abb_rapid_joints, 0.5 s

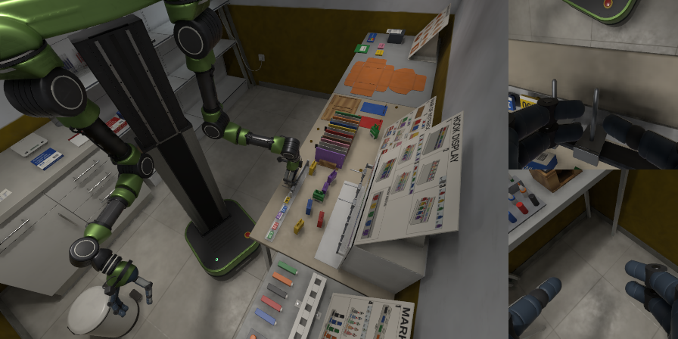R joints 46 -17 114 52 -85 50, 430 -399 195, 60 -22 -77, -34 -94 0, 64, tips 0 -41 145, 12 40 146, -12 40 146. L joints 35 -12 93 -20 -76 -98, 330 383 35, 16 -30 -94, -35 87 -34, 16, tips 0 17 129, 12 -16 131, -12 -16 130. Torso joints 811. Base. Camera 829 -101 996, -55 32 -77, 61 78 -12
T_ROB_R: MoveAbsJ [45.8,-16.6,113.6,52.4,-85.0,50.1], vmax, fine, tool0;
T_ROB_R: g_MoveTo 64.0;
T_ROB_R: Set_thumb [0.0,-41.1,145.2];
T_ROB_R: Set_index [11.5,40.0,146.3];
T_ROB_R: Set_middle [-11.5,40.0,146.3];
T_ROB_L: MoveAbsJ [35.2,-12.1,93.5,-19.7,-75.5,-98.3], vmax, fine, tool0;
T_ROB_L: g_MoveTo 16.1;
T_ROB_L: Set_thumb [0.0,17.3,129.1];
T_ROB_L: Set_index [11.5,-16.0,130.5];
T_ROB_L: Set_middle [-11.5,-15.9,130.5];
Set_torso [810.9];
Set_base [0.0,0.0,0.0];

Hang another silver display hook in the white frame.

T_ROB_R: g_MoveTo 64.4;
T_ROB_R: Set_thumb [0.0,-41.4,145.3];
T_ROB_R: Set_index [11.5,40.4,146.3];
T_ROB_R: Set_middle [-11.5,40.4,146.3];
T_ROB_L: MoveAbsJ [35.1,-12.0,92.7,-19.8,-74.9,-98.0], vmax, fine, tool0;
T_ROB_L: g_MoveTo 7.3;
T_ROB_L: Set_thumb [0.0,13.3,129.1];
T_ROB_L: Set_index [11.5,-11.0,130.5];
T_ROB_L: Set_middle [-11.5,-10.9,130.5];
